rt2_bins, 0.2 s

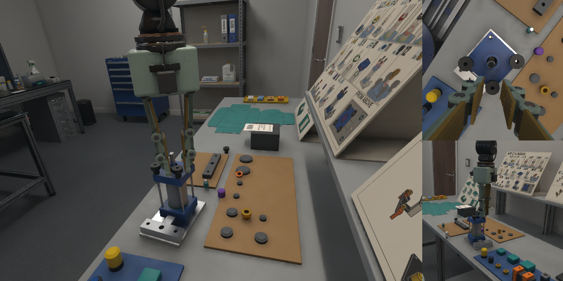R 657 107 985, 0 0 -100, 99 13 0, 31. Camera 707 -368 1248, 6 91 -42, 99 -9 -5

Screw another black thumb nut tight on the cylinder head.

0 128 128 128 128 128 191 210
